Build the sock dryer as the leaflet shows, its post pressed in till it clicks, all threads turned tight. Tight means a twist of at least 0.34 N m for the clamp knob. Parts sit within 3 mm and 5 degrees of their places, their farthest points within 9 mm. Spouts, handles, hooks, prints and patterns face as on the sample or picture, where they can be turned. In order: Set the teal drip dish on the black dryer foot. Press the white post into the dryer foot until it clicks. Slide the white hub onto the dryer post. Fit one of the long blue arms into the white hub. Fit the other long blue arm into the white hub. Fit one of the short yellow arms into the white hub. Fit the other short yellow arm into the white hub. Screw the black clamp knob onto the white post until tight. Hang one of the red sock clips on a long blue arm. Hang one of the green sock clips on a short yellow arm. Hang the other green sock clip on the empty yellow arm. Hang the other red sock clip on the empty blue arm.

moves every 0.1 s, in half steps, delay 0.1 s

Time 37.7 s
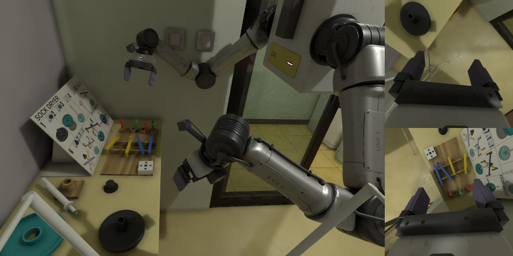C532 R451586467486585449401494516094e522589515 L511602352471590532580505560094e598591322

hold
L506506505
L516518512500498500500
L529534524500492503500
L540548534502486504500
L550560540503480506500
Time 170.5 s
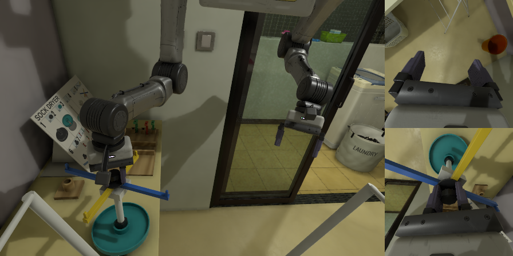C532 R460607349500600500406500466029e487564427 L585596379480587454419511558094e605540480

hold
hold
R500512506500504500500
R499506504500500500510
R499504504
hold
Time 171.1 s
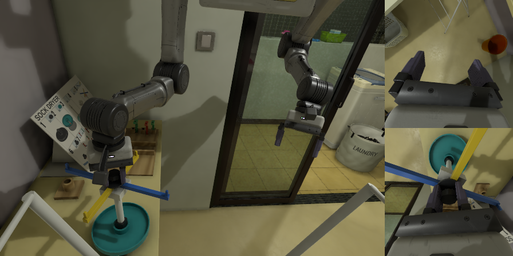C532 R460607349500600500406500467029e488564426 L585596379480587455419511558094e605540480

hold
hold
hold
hold
R499498501
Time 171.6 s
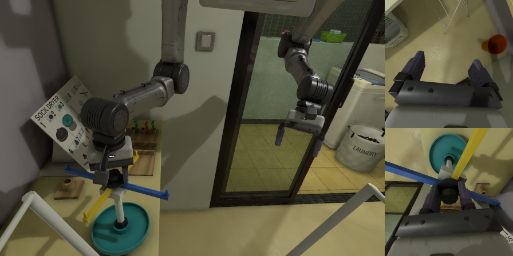C532 R460607350500600500406500467039e488564427 L585596379480587455419511558094e605540480

R499494501
R499492499e493500502
R499496499
hold
hold
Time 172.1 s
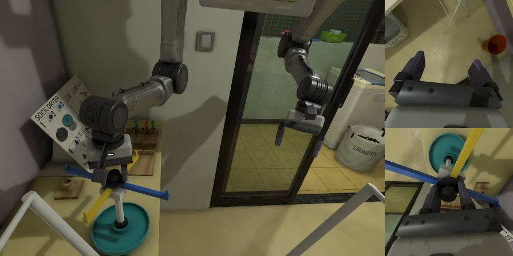C532 R460606350500600500405500468039e487564427 L585596379480587455419511558094e605540480

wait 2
R500484500
R500468503
R498466511
R494474527501500501488
R487486556503502500500
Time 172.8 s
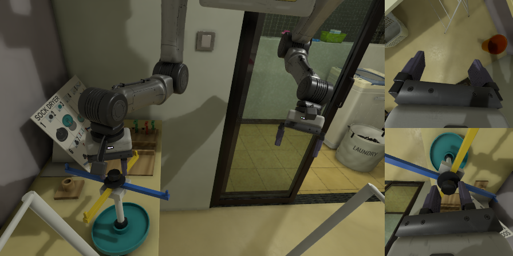C532 R460600351500600500405500468039e488564427 L585596379480587455419511558094e605540480

R480496582506504497500
R476506600508504497500e495502577
R475512604508506497500e494500581
R475516607508506497500e499496581
R474518609510506498500e501492579
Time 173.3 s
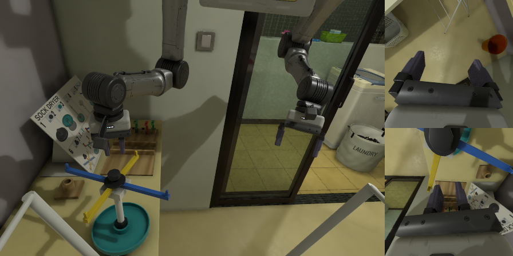C532 R454600372502600504404503471027e487564444 L585596379479587455419511558094e605540480

R472520607510506498500e501488576
R471524606510506498500e500484574
R472526605510508498500e502482572
R472526605510508501500
R471528606510506501500
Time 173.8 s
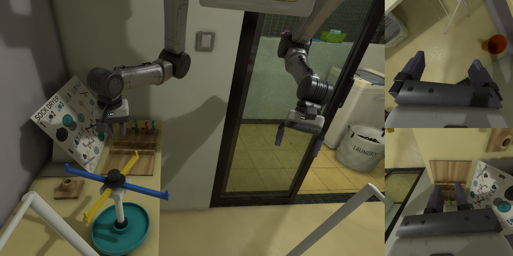C532 R447605401504599513403507477027e488561465 L585596379479587455419511558094e605540480

R472528605510506501500
R472530605510506501500e501474561
R471530603509506502500e498472558
R471530603510506504500e500472554
R473532603510506504500e502474548
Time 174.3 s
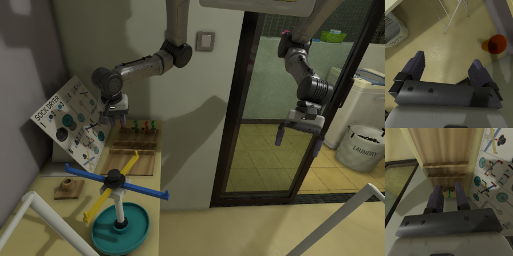C532 R439613429504598521402507484027e488554481 L585596379480587455419511558094e605540480

R473532603507506504500e502474545
R472530605507506504500e500474541
R472532605509504505500e500476535
R472532602507504507500e499478531
R473532600507506507500e497480527
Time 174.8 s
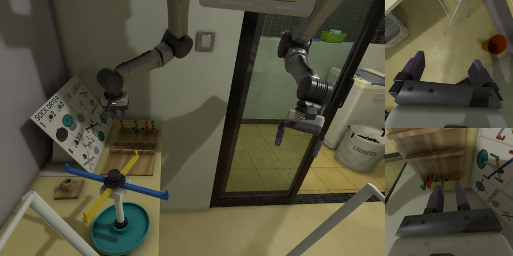C532 R431622457502596529401505489027e488547493 L585596379479587455419511558094e605540480

R474532596507506507500e494484522
R481530580506504505500e492488515
R484528564e492490512
R489522544501500501500
R493518526
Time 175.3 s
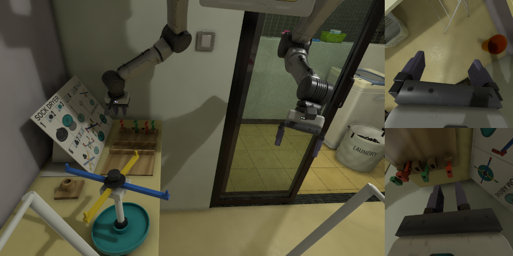C532 R425630481498594534400501494027e486543498 L585596379480587455419511558094e605540480

R498510511
hold
hold
hold
hold
R500518500
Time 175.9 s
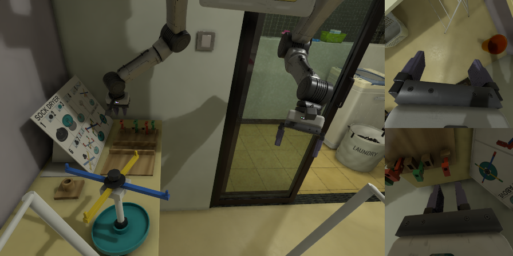C532 R424633484498594534400500493027e485543498 L585596379480587455419511558094e605540480

R500534503
R500542503500502500500
R500542506500502503479
R502536504
R502526504500500500500
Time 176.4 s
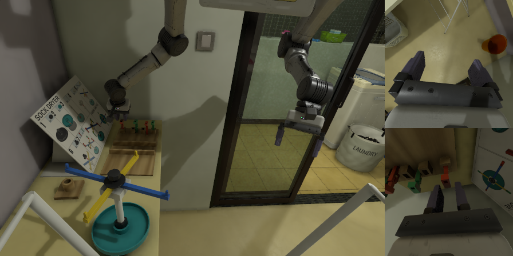C532 R424642485498594534400499494027e484546494 L585596379480587455419511558094e605540480

R499512501
R500504500
hold
hold
hold
R500484500
